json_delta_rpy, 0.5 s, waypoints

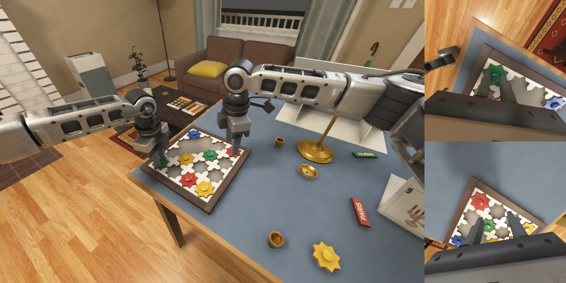R 469 -140 99, 0 0 -100, -100 -3 0, 50. L 504 91 35, 0 0 -100, 88 -48 0, 20. Base. Camera 122 -15 442, 73 -13 -67, -18 -98 0

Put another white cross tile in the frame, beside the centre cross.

{"left": {"position": {"x": -0.5, "y": 0.1, "z": 9.3}, "rotation": {"roll": 0.0, "pitch": 0.0, "yaw": -0.3}, "grip": 0.31}, "base": {"forward": 0.1, "left": -0.1, "turn_left": 0.0}}
